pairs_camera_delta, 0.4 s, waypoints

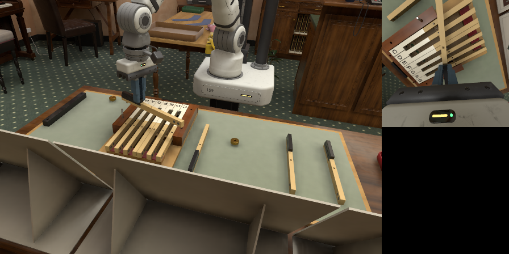R -155 -90 816, -5 85 53, -62 39 -68, 10. Base. Camera 529, 4 -83 -55

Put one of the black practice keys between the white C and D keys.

position x=+47 y=+1 z=+2 rotation rx=-1.7 ry=+26.3 rz=+16.5 grip=-10
